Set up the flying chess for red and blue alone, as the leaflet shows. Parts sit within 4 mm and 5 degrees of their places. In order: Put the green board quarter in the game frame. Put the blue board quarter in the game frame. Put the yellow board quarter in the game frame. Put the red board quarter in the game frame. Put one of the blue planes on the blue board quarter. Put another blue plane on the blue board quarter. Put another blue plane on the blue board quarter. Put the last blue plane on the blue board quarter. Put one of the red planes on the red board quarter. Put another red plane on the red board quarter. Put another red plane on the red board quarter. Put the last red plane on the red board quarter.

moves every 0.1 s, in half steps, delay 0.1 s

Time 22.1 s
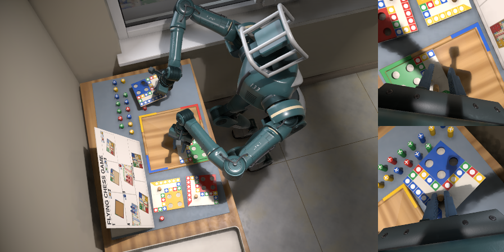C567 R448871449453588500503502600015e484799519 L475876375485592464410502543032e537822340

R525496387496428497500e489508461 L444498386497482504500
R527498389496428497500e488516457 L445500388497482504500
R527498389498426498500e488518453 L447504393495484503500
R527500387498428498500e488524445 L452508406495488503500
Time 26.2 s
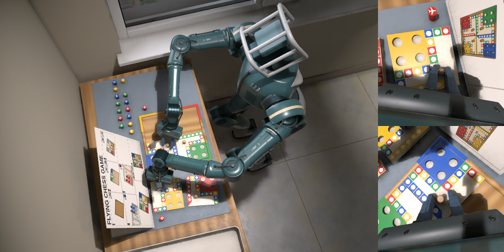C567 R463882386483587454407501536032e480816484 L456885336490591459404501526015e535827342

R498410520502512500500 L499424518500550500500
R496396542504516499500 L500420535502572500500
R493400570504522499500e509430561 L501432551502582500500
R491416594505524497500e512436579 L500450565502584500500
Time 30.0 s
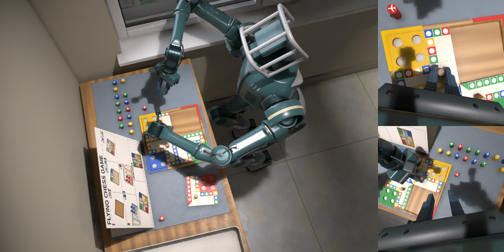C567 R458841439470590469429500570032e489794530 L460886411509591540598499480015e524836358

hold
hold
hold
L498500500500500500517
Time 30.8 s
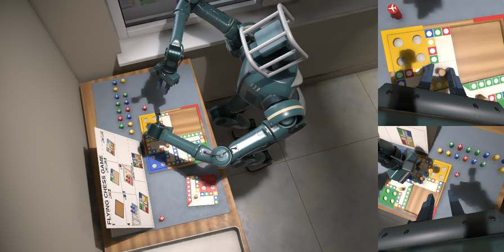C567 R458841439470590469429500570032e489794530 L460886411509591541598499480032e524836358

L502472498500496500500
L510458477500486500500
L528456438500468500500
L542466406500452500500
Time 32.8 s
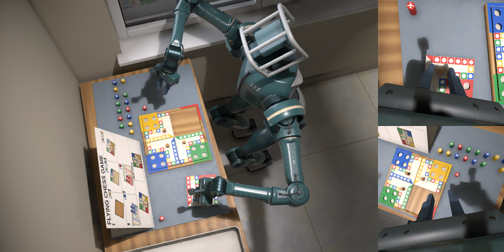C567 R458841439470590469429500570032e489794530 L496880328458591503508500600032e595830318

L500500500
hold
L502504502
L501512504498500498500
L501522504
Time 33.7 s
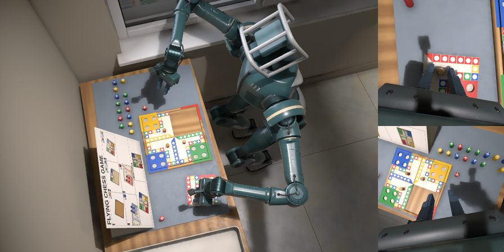C567 R458841439470590469429500570032e489794530 L497887328459591503508501600032e595831318

hold
hold
hold
L500500500500500500468
hold
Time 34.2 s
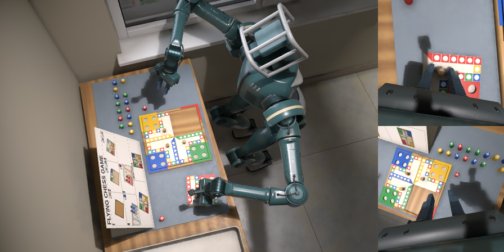C567 R458841439470590469429500570032e489794530 L497887329459591503508501600032e595831318

hold
hold
hold
hold
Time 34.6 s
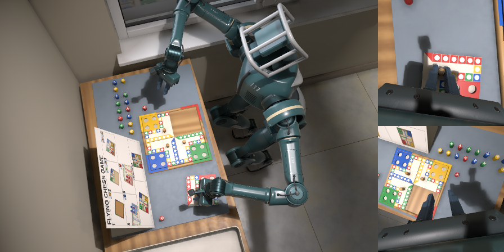C567 R458841439470590469429500570032e489794530 L497887329459591503508501600015e595831318

L500490500
L500472500
L495448517500498500500e496484497
L489428549500496502500
R500500502 L481430580498496502500
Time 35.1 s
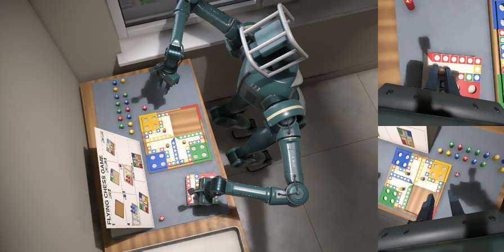C567 R458841439470590470429500570032e489794530 L496879331459591502507501600015e593828317

L476456605498496502500
L474478621498494502500
L472488627497494504500e413494510
L470494627497494504500e401492518
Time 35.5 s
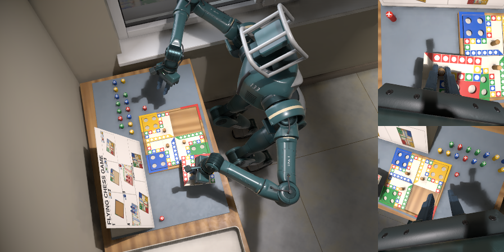C567 R458841439470590470429500570032e489794530 L492871352457590498504504600015e583828318

L470496627499494504500e391494531
L473496625500492502500
L472494627497492504500
L473498625497494504500
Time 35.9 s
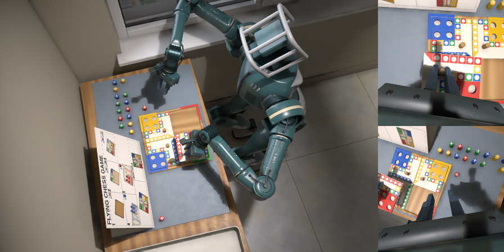C567 R458842439470590470429500570032e489794530 L485869383455589493497506600015e552826328

L471504623498496502500
L476518609500496502500e410500579
L482536588500498502500
L487540557
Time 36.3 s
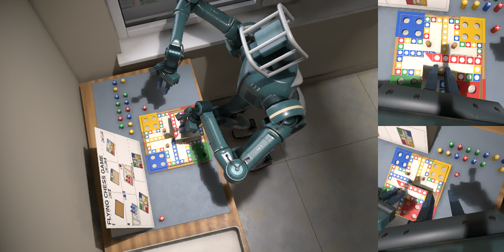C567 R458841439470590470429500570032e489794530 L480872409453588490493508599015e532827345

L493536525
L499524504
hold
hold
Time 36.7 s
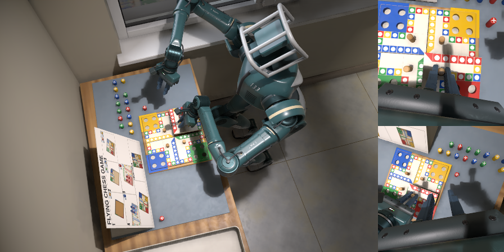C567 R458841439470590470429500570032e489794530 L478878414453587490494508599015e530830347

hold
L498506500498498498500
L498514498496496497500
L498516500
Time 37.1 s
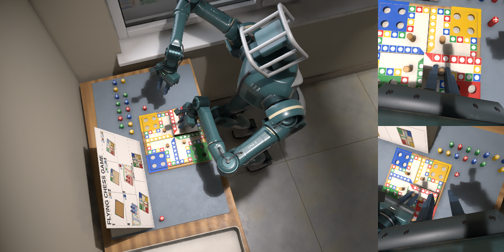C567 R458841439470590469429500570032e489794530 L478880414454588488492509599015e530831348

L500512502
L503506505
L505504505
L504506503504500499500
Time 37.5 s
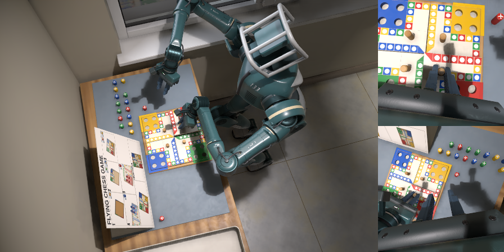C567 R458841439470590469429500570032e489794530 L479882414454588488492509599015e529832349

L500512500509500496500
L500516500511500494500
L500514498509500494500
L500510498507500495500
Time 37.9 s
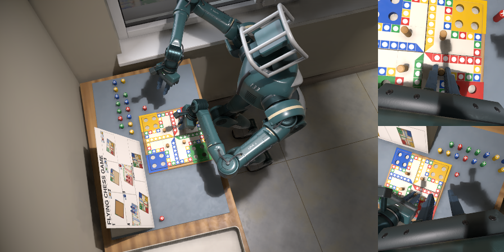C567 R458842439470590469429500570032e489794530 L478884414457590493493504600015e531833347

L500506500
L500504500
hold
hold
L500502500500500500517
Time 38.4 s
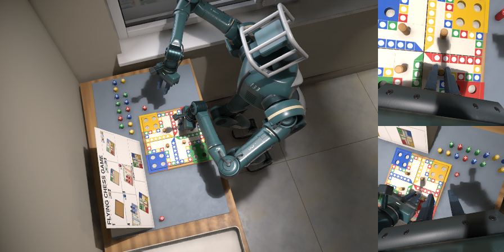C567 R458841439470590469429500570032e489794530 L478886414458591496493501600015e532835346

hold
hold
hold
hold
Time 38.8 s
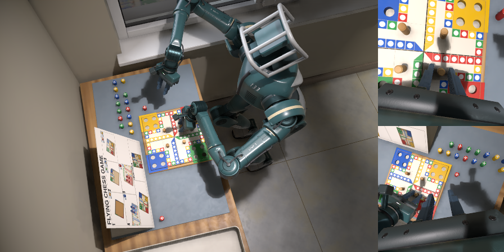C567 R458841439470590469429500570032e489794530 L478886414458591496493501600032e532835346

hold
L500490500
L500474500
L501456484500498500500
L502440454
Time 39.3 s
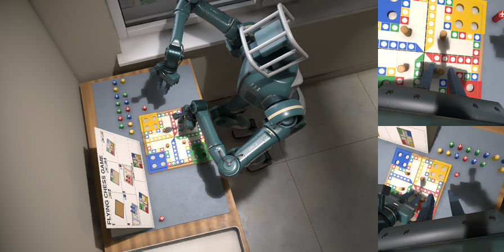C567 R458841439470590469429500570032e489794530 L478880413458591495492501600032e532832345

L506444426500498500500
L508458404502498500500
L508476392502496500500
L506484389e578488443
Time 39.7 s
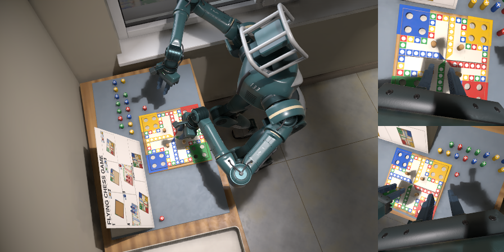C567 R458841439470590469429500570032e489794530 L480871393458591495490500599032e546828332

L506488389500498500500
L509490388500496502500
L509492396
L506492412500498500500
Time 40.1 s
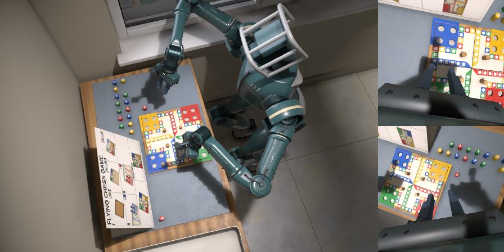C567 R458841439470590469429500570032e489794530 L481869368458590495488500599032e563827323

L504494436
L502496456
L500498476
hold
